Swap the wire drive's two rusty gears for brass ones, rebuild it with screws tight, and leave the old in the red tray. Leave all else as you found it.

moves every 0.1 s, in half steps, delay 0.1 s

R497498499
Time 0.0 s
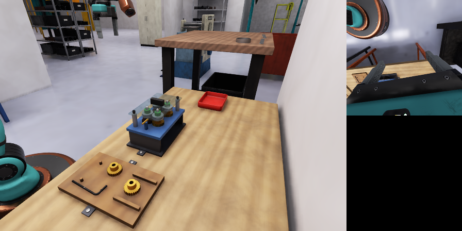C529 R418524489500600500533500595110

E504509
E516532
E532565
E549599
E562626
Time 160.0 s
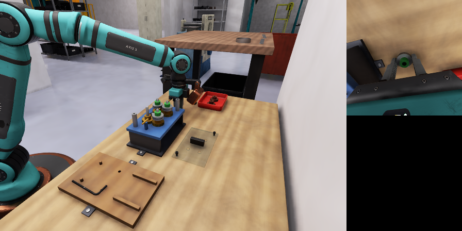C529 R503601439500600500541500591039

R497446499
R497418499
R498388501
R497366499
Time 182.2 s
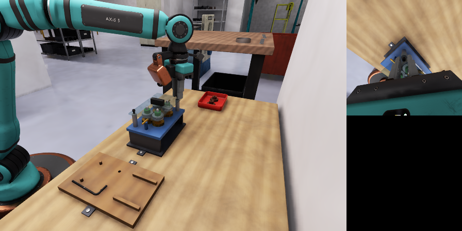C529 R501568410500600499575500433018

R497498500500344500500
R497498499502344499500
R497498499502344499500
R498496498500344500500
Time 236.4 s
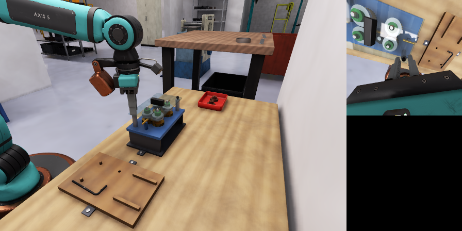C529 R465568381500600500511499401021

R498496502
R498484502
R498470500500496500500
R497460494500482500500
R495458489500462498500
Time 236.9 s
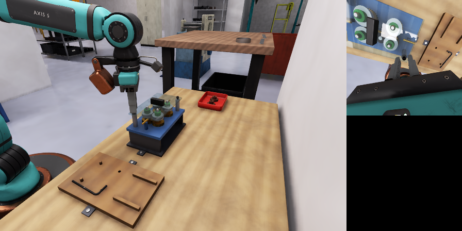C529 R465566381500600499512499401021

R495464481503436496500
R492472476503416494497
R493482473504402495500
R492488473502396494500
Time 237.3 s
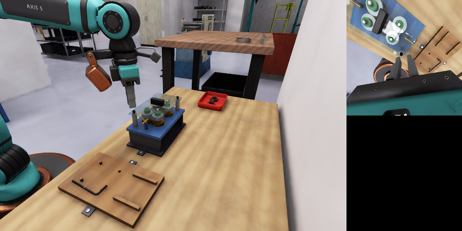C529 R464561379502600501544500410018

R491492472503392495500
R491494473505392494500
R491496473507392496500
R491498470508392497500
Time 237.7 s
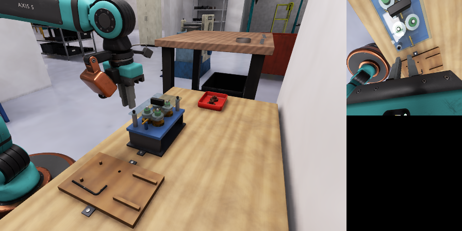C529 R463560374503600505585500448018

R489498470506392499500
R489500470506392498500
R487500466508392498500
R486504465510392502500
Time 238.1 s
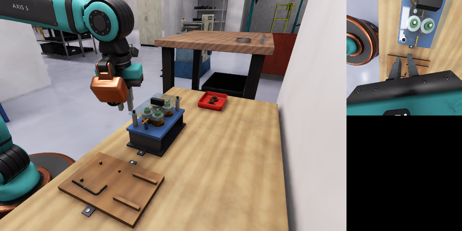C529 R462560370500600509600500502018

R484508456510392503500
R481512450511392505500
R478522437513394510500
R473532424515398514500
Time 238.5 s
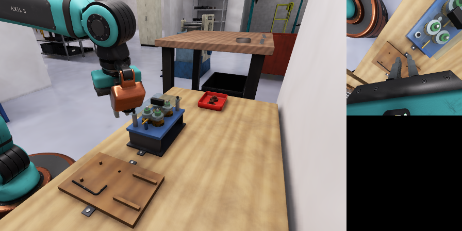C529 R459562362490599512578500562018

R469548407518418519500
R464564393518440524500
R462574386518466527500
R462580384518484529500
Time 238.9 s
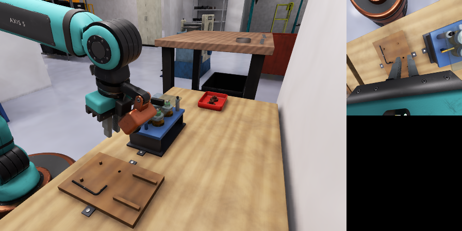C529 R455571347474595515550500587018

R463580387516494528500
R466574393514498526500
R472560415511500524500
R480544438507500517500
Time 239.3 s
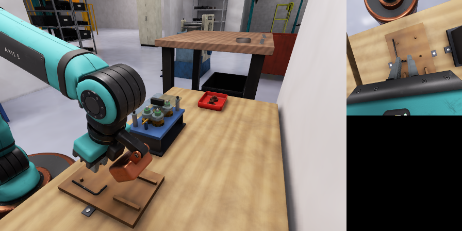C529 R450582332462590522548499588018

R487524464504500512500
hold
hold
hold
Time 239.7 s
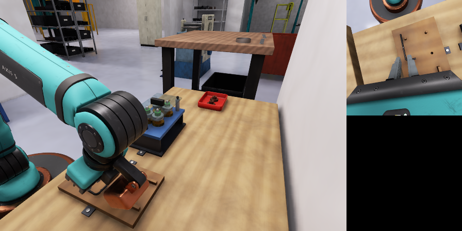C529 R448586325456587524548500588018

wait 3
R497500504
R498500505
hold
hold
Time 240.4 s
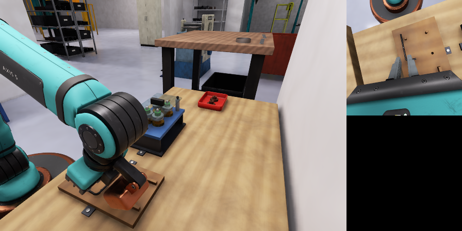C529 R448587326456586524548500588018

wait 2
R493506504
R486516508
R479530511
R475540513
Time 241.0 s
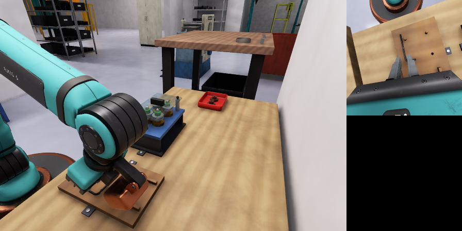C529 R448588326456586524548500588018

R480540513
R487534509
R494522506
hold
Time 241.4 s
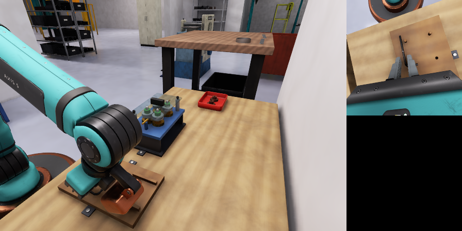C529 R444594328456586524548500588018

hold
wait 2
R498498501
R498502501
R498504501
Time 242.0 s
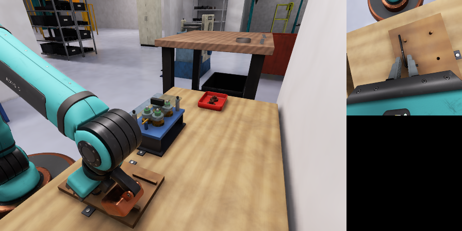C529 R444596328456586524548500588018

R498506501
hold
hold
R498502501499500498497
hold
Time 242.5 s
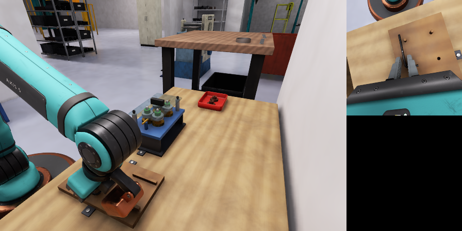C529 R444596328456586524548500588018

R498502501500500500497
hold
R498502501500500500497
hold
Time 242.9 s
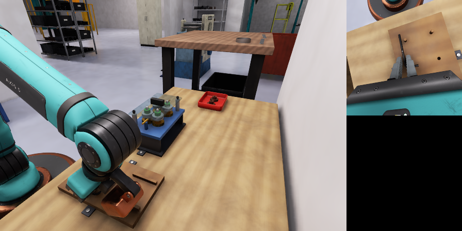C529 R444596328456586524548500588010

R498502501499500498497
hold
R498502501500500500497
hold
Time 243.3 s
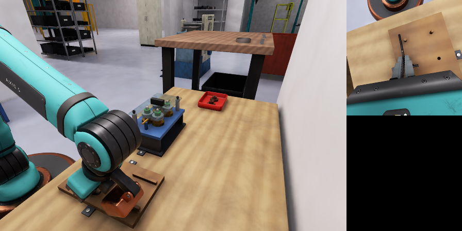C529 R444596328456587524548500588006

hold
R499502503500500500507
hold
hold
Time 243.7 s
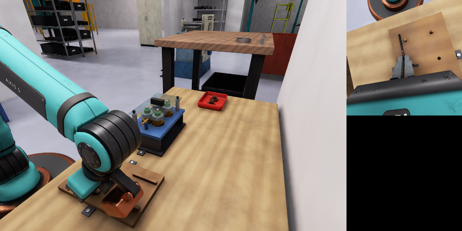C529 R444596328456586524548500588005

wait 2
R498488501
R498474501498498496500
R500452500493490483500
R503436496485482467500
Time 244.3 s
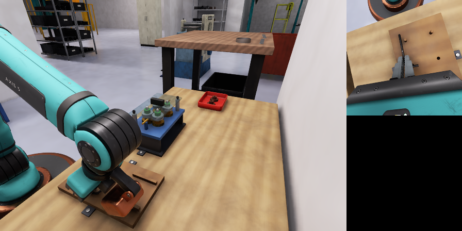C529 R444595328456587524547500588005

R504432495478474450500
R506436495474468439500
R509442496476464432500
R511444496477464427500
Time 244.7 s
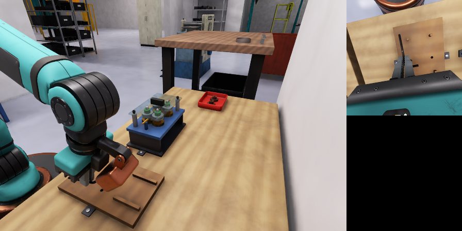C529 R445585327477597510535499594005

R512450498481464426500
R512456499483464426500
R513464501486464425500
R513470502490464425500
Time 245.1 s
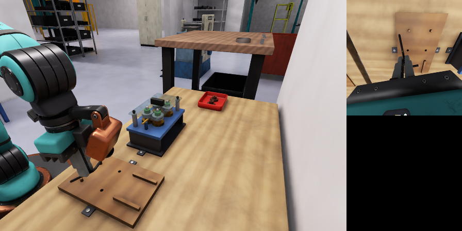C529 R448578327519598499513499599005

R511478505496464424500
R510484505500464424500
R508492508504464424500
R506498506506464424500
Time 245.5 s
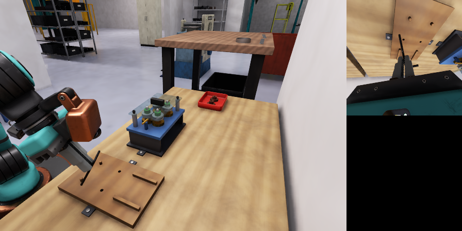C529 R449575328551586504495498600005

R505504508510466425500
R503508506511468427500
R501512504510476443500
R500518502506484462500
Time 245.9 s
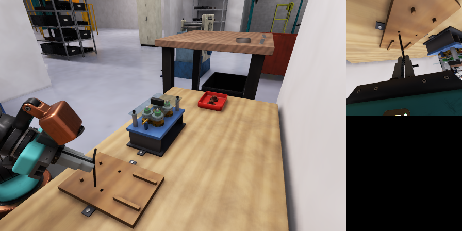C529 R450576329577560520476499597005

R500514500
hold
hold
hold
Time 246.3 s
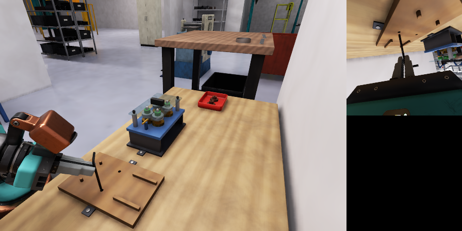C529 R450579329583550525471500596005

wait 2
R499502504
R497506503
R497510503
R498510501
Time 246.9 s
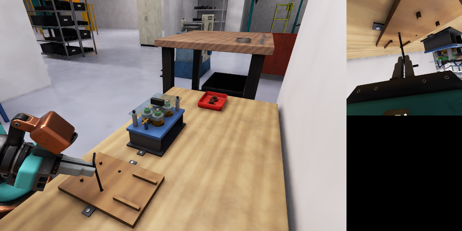C529 R450580329583550525471500596005

R499510502
R499512502
R499512502
R498512501
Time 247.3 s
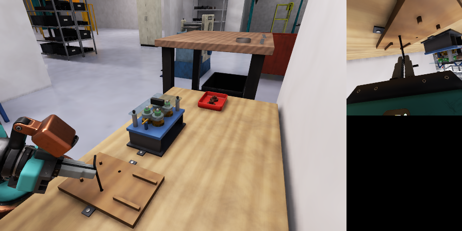C529 R450582329583550525471500596005

R498512501
R498512501
hold
R499504502
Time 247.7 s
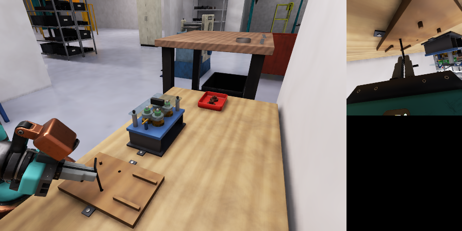C529 R450584329583550525471500596006

R499502502
hold
R499498502500500500500
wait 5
R498498501500500500537
hold
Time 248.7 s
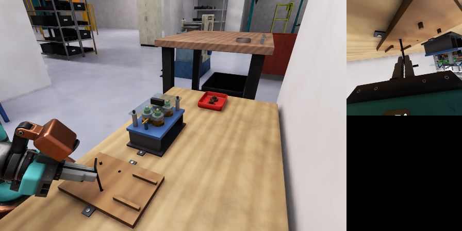C529 R450584329583550525471500596005

hold
hold
R498496501
R490490499
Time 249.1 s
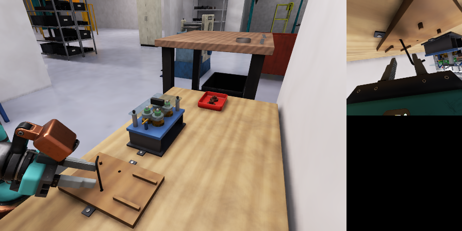C529 R450584329583550525471500596042

R477482493500502500500
R464468487499510504500
R455456482497520510500
R461448483496536520500
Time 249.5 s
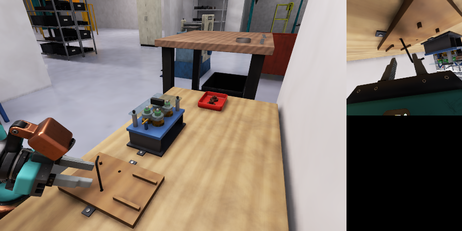C529 R448582328583550524472500596042

R473446485497550528500
R486450489497558532500
R493456493498558530500
R498464496500556528500
